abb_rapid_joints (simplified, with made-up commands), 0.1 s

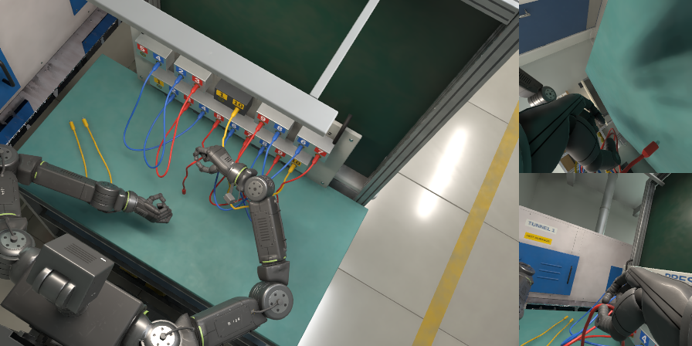R joints 71 40 -58 90 133 -49 -25, 531 -23 306, -23 73 -65, 47 66 58, 0, tips 14 31 91, 16 45 91, 5 38 53, -8 36 47, -18 35 43. L joints 59 52 -89 128 -153 21 133, 442 11 93, 84 -39 -38, 47 87 16, 14, tips 14 -21 90, 14 -58 91, 5 -37 63, -8 -33 56, -18 -33 50. Torso joints 661. Base. Camera 16 -312 1710, 38 8 -92, 49 -86 13
T_ROB_R: MoveAbsJ [71.0,40.2,-58.2,90.4,132.9,-48.9,-24.8], v10, fine, tool0;
T_ROB_R: g_MoveTo 0.0;
T_ROB_R: Set_thumb [14.3,31.2,91.2];
T_ROB_R: Set_index [15.9,45.0,91.3];
T_ROB_R: Set_middle [5.2,37.6,52.8];
T_ROB_R: Set_ring [-8.5,36.0,46.8];
T_ROB_R: Set_little [-18.3,35.4,42.7];
T_ROB_L: MoveAbsJ [59.1,52.0,-88.5,128.0,-152.9,20.9,133.0], v10, fine, tool0;
T_ROB_L: g_MoveTo 13.9;
T_ROB_L: Set_thumb [14.2,-20.9,90.4];
T_ROB_L: Set_index [14.1,-58.2,91.2];
T_ROB_L: Set_middle [5.2,-36.7,62.7];
T_ROB_L: Set_ring [-8.4,-33.4,55.9];
T_ROB_L: Set_little [-18.0,-33.0,50.3];
Set_torso [660.8];
Set_base [0.0,0.0,0.0];

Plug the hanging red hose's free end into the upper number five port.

T_ROB_R: Set_thumb [17.2,47.9,80.4];
T_ROB_R: Set_index [18.7,31.4,82.3];
T_ROB_R: Set_middle [5.2,37.7,52.7];
T_ROB_R: Set_ring [-8.5,36.1,46.5];
T_ROB_R: Set_little [-18.0,35.5,42.9];
T_ROB_L: MoveAbsJ [59.1,52.0,-88.5,128.0,-153.0,20.9,133.0], v10, fine, tool0;
T_ROB_L: g_MoveTo 14.5;
T_ROB_L: Set_thumb [14.3,-20.1,90.4];
T_ROB_L: Set_index [14.1,-58.2,91.1];
T_ROB_L: Set_middle [5.2,-36.7,62.8];
T_ROB_L: Set_ring [-8.4,-33.4,56.2];
T_ROB_L: Set_little [-17.9,-32.7,49.6];
Set_base [0.1,0.0,0.0];
